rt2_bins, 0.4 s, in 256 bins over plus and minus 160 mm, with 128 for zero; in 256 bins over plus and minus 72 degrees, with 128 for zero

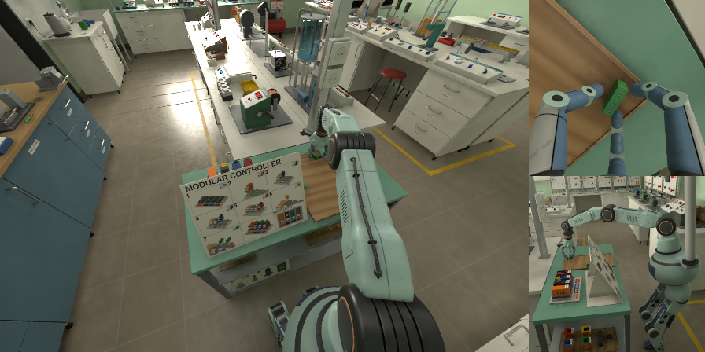R 633 -324 34, 10 -5 -99, 22 -97 7, 42, tips 0 -29 146, 25 15 147, -25 15 146. Base. Camera 44 183 728, 60 -22 -77, -35 -94 0

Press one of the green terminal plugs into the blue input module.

0 128 128 127 128 128 128 193 128 131 128 125 126 128 131 127 128 128 128 128
